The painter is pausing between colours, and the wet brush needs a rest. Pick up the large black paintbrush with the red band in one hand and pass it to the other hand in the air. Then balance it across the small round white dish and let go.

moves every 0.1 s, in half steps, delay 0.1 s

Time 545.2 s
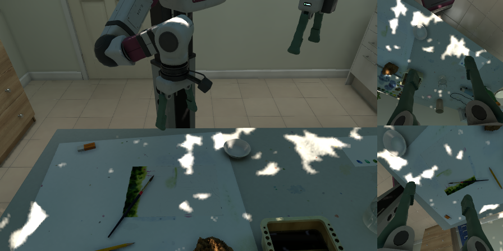C538 R487604390500600500428500431100e441570426 L573567419500600500572500569100e573526478

hold
R500504500 L500504500
R500516500e500516500 L500516500e500516500
R500530500e497530499 L500530500e500532500
R500542500e500542500 L500542500e500544500
R500550500e504550505 L500550500e500550500
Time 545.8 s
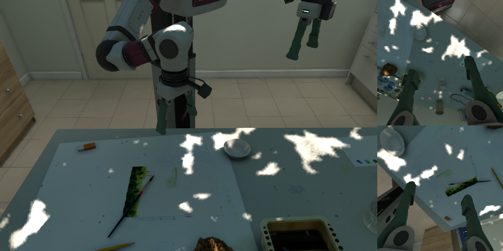C538 R487609390500600500428500431100e441574426 L573572419500600500572500569100e573530478

R500548500e504548505 L500550500e500548500
R501542502e503542501 L500542500e500542500
R501538502e500540500 L501536502e500540500
R500538500e500540500 L501538502e500540500
R500536500e499538498 L500538500e500538500
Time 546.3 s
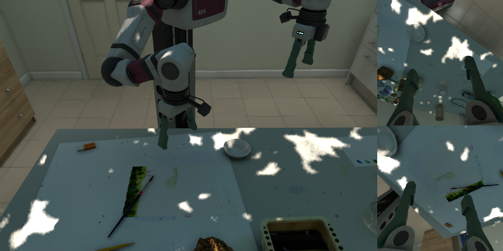C538 R487622390500600500428500431100e442587427 L573585419500600500572500569100e573543478

R500538500e500540500 L500540500e500540500
R500538500e500538500 L500538500e500540500
R500536500e499536498 L500536500e500536500
R500528500e495530493 L501526502e500530500
R500514500e495516493 L501512502
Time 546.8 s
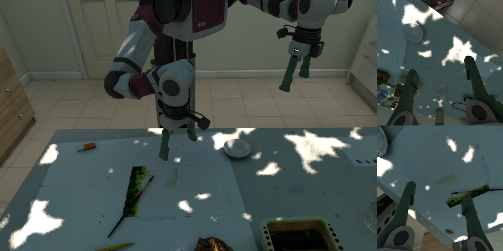C538 R487632390500600500428500431100e442598427 L573596419500600500572500569100e573554478

hold
hold
hold
hold
R483502487500510500460 L500506500499496503460
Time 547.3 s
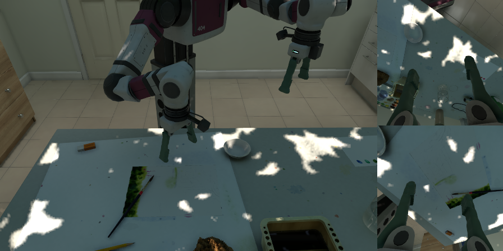C538 R487633390500600500428500431100e441600426 L573596419500600500572500569100e573556478

R463504473500522500460 L498508501500490506460
R454506465500528500460 L498510501501486508460
R449506463500530500500 L498510501499484509500
R451506462498532501460 L500512500499484509500
R454506465498534501460 L500512500499484509460
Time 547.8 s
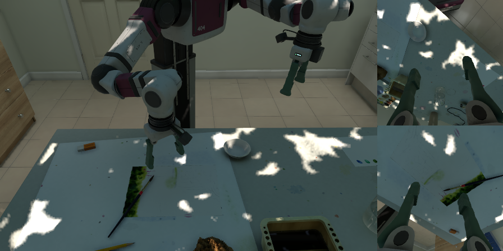C538 R476635382500600501414500449080e434592425 L573599419494600499564505577089e575557479

R457506468498534501460 L500512500499484511460
R458508470500534500467 L500510500499484511460
R461510473500532500500 L498510501499484509467
R466510476498532501500 L498512501499484509500
R471510476498534501500 L498510501499484511500
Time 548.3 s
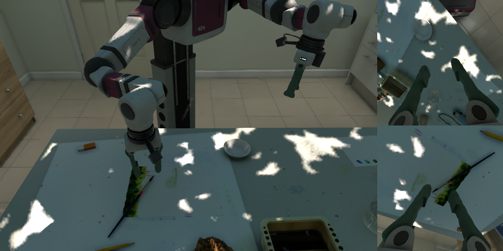C538 R465637373500600501402500479035e431586425 L573602419485599496550511586044e577560480

R474510479498534501500 L498510501499484511500
R477512483498532501500 L498510501499484509500
R480512484500532500500 L500510500499484509500
R483512487500532500500 L500512500499484511500
R486514490498534501500 L500510500499484509500
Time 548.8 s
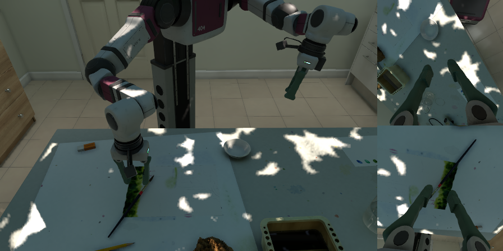C538 R458640368500600501401500512034e431586424 L572605419476597493535516592034e579565481

R489514493498534501500 L498510501499484509500
R492514494500532500500 L498510501499484511500
R497512497500526500500 L498508501501488508500
R499510498500518500500 L499506498499492504500
R500506500500512500500 L499504498499494503500
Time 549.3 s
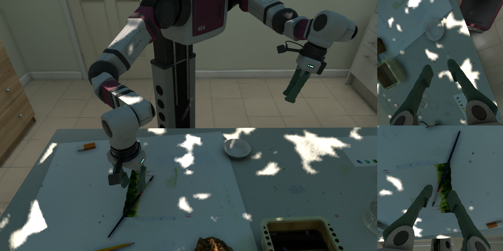C538 R456644366501600500408500540034e433589424 L572607419470595489521518596034e581570483

hold
hold
R498518501499500503486
R496538499
R497552499500502500500
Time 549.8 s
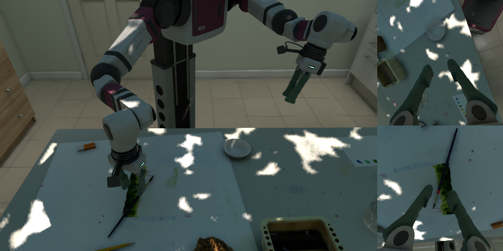C538 R456648366500600500410500543034e434590424 L572608419469594487519519596034e581571483

R499556498
R500546500
R501530502
R501520502498502501500
R500514500
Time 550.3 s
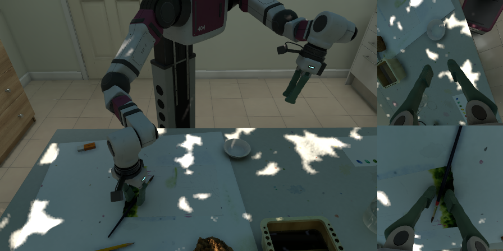C538 R455659366500600500410500544020e440598426 L572608419469594488519519596034e581571483

hold
hold
R500510500501500502490
R500510500501500502490
R500510500502500499490
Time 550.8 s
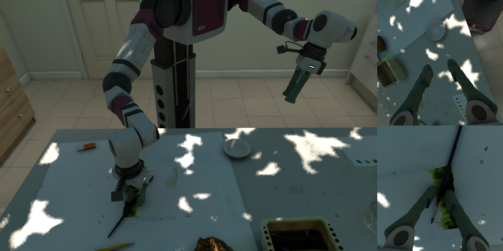C538 R455660366499600499411500545019e441599426 L572608419469594487519519596034e581571483

R498508501502500499491
R496508501501500502493
hold
hold
hold
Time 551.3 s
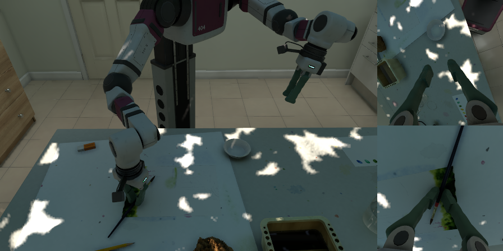C538 R456660366499600499410500544007e441599426 L572608419469594487519519596034e581571483

hold
R496504501
R496502501502502499500
R498500501
R498500501500500500500
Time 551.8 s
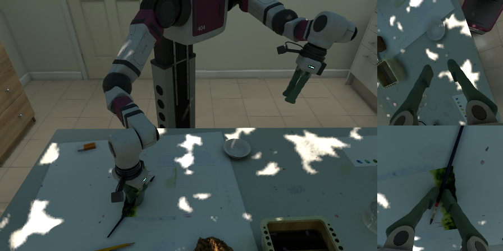C538 R455660366499600500411500545007e441599426 L572608419469594488519519596034e581571483

R501498502
R501494502
R500486500
R500478500
R500470500
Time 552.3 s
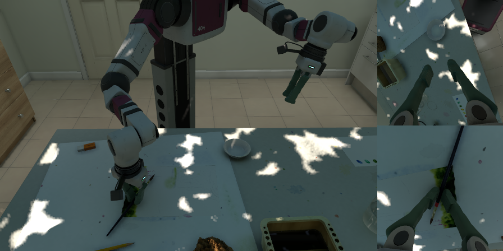C538 R455658366499600500411500545007e440598426 L572608419469594488519519596034e581571483

R498472501
R498484501
R501494502
hold
R500500500
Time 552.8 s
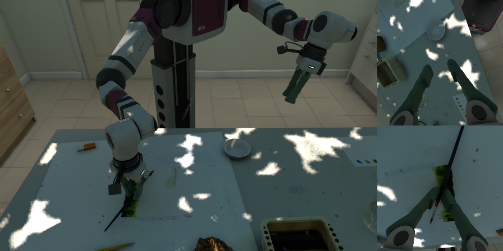C538 R455653366499600500411500545006e437595425 L572608419469594488519519596034e581571483

hold
hold
R510470503 L498502501500492506500
R523444507499502496500 L498506501499484511500
R554444515491506486500 L501508502498478513500
R583456526486508477500 L501508502499474515500
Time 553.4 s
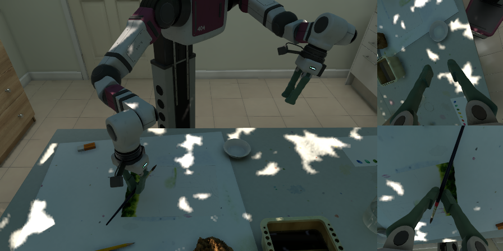C538 R459646367502600498411503546006e434592425 L571609419465593485510520598034e582572484

R598468532485508474500 L499510503500472517500
R604478532485508474500 L500512500499472515500
R606482531488508477500 L499512496499474515500
R603482530488508479500 L497510497500474517500
R603484530489506481500 L499512496499474515500
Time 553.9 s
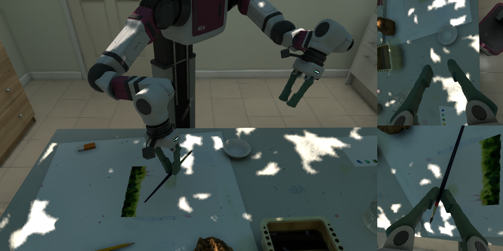C538 R487638375523596483418528551006e430593429 L571611418457586474481520596034e583581488

R602486532489506481500 L497512497497474516500
R602484532490506482500 L497512497498472518500
R602484531490506484500 L497512497500472517500
R603486530490506484500 L496512495499474515500
R602486532491504486500 L495514493499474515500
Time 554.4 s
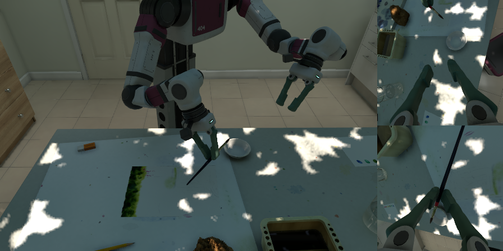C538 R518633385538588470429548551006e458617437 L570615417453578459451515586034e582592494

R602486532491504486500 L495514493499474515500
R602486531491506486500 L495514493497474516500
R600486531492506488500 L495514493497474516500
R598486532492504488500 L495514493499474515500
R581488527494504489500 L495512493500478513500
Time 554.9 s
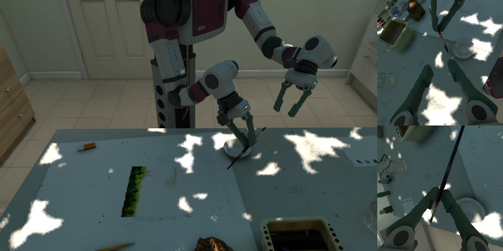C538 R543630393546580463437560550006e487624451 L569619415453571448431508572034e580599498

R560490520495502493500 L495510493499484509500
R535494509497502497500 L496506495499490504500
R514498504 L497502499499496503500
R504498501499500498500
R501500502 L500500500500500500500
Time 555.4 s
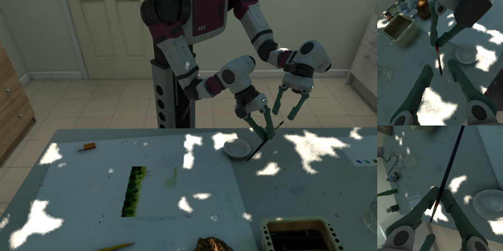C538 R555628397549577459441563550006e502622460 L568621414455568442423504564034e577603500

hold
hold
L494510489502500499492
L486522479
R499500498 L480530473502502499500
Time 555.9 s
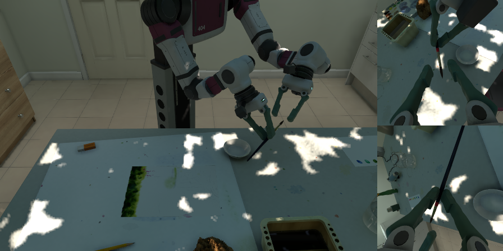C538 R555628397549577459441564550006e502622461 L568622412455568443423503564034e577603499

L479532471501502497500
L484524478
L492512488499500498500
L497506497
L500502500500500500500
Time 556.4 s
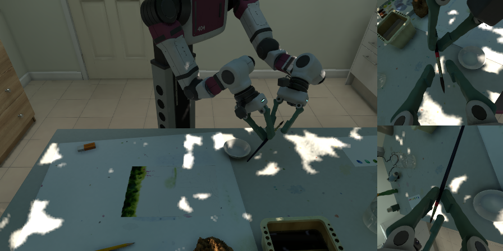C538 R555628396549577459441564550006e502622460 L563629407455569444424504565026e574600495

L500500500
L500500500500500500474
hold
hold
hold
hold
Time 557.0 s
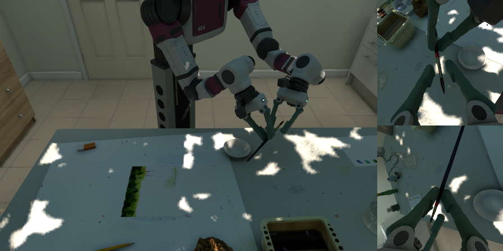C538 R555628397549577459441564550006e502622460 L563629407455569444424504565023e574600495

hold
hold
hold
hold
hold
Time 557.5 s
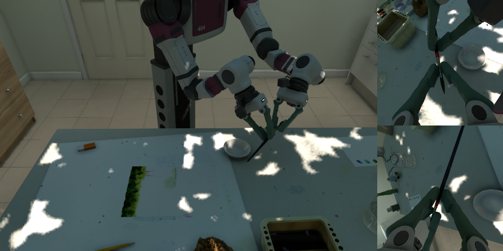C538 R555628397549577459441564550006e502622460 L563629407455569444424504565005e574600495

hold
hold
R500500500500500500524
hold
hold
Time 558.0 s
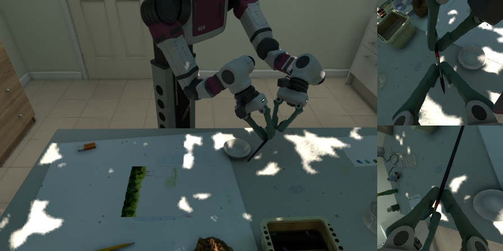C538 R555628397549577460441564550006e502622460 L563629407455569444424504565005e574600495

hold
hold
hold
hold
hold
R492488501
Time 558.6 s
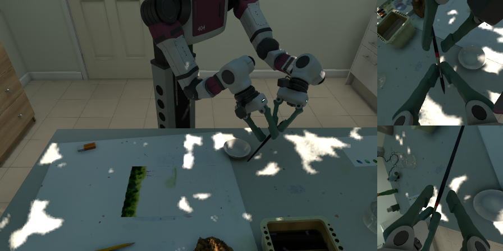C538 R555628397549577459441564550030e502622460 L563629407455569444424504565004e574600495

R478468503
R465448495 L493506509500502500500
R455440480 L482522527503506501500
R452438466 L470536542503510503500
R453438455 L461546554504512505500
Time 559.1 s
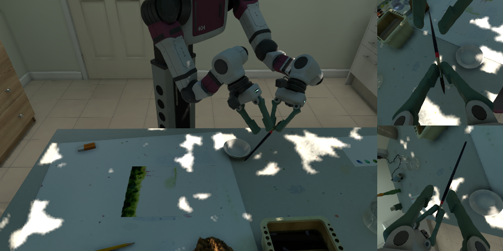C538 R548618395549577459441564549030e498621452 L562631410454570445426503567004e573602497

R455442450 L460552556505516509500
R456444447 L462556555508520510500
R462452452 L470550546507522508500
R470462462 L481536530506518506500
R480474473 L491520516506512504500
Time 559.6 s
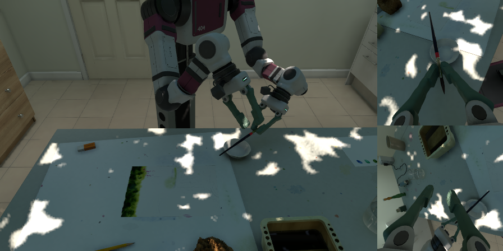C538 R535602380549577459441564550030e474606422 L551646425440568458439494579004e567612505

R491488486 L498508505503508503500
R498496494
R499498498
hold
hold
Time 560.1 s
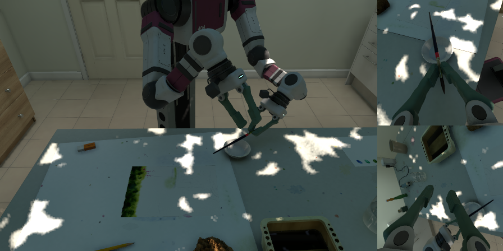C538 R533599377549577460441564550030e471603420 L551648426437568463443491581004e568611503

hold
L500516500
L500530500
L501530502498500501500
L501526502
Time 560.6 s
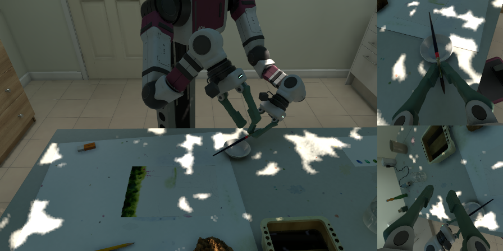C538 R533599377549577459441564550030e471603420 L550651426437568463443491581004e568610503

L500518500
L502508499
L502504499
hold
hold
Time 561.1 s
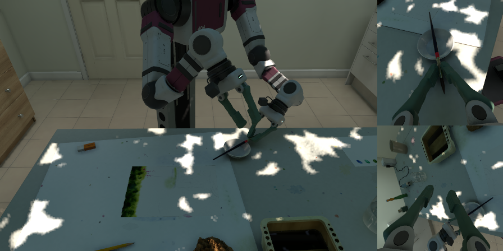C538 R533599377549577459441564550030e471603420 L551655426436567462443492581004e569610503

L500500500500500500522
hold
hold
hold
hold
hold
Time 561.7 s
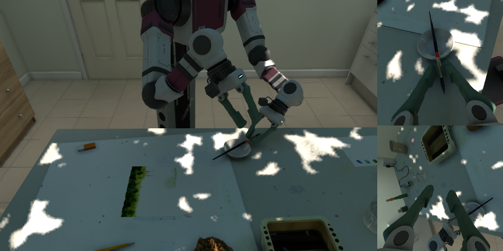C538 R533599377549577460441564550030e471603420 L551656426436567462443492581020e569610503

hold
hold
L500498500
L505486502
L511468509
L522440516
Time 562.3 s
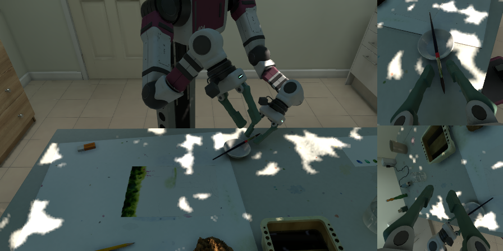C538 R533599377549577460441564550030e471603420 L551654426436567462443492582028e569610504

L530420519
L529424517
L523440511
L513466506
hold
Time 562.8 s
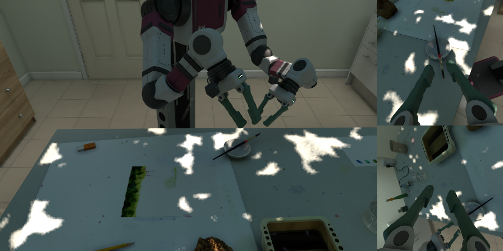C538 R533599377549577460441564550030e471603420 L558636430437568462442492581028e573611506

hold
hold
hold
hold
hold
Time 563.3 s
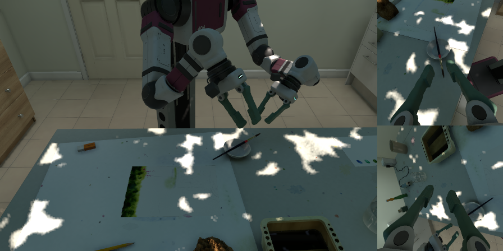C538 R533599377549577459441564550030e471603420 L559635430436567462443492581028e573611506

hold
hold
hold
hold
hold
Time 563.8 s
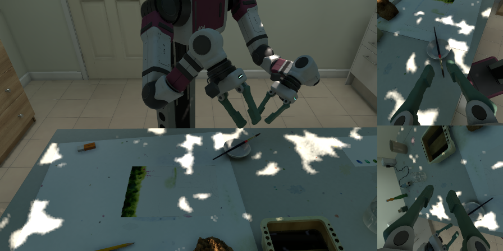C538 R533599377549577460441564550030e471603420 L559635430436567462443492581028e573611506

done
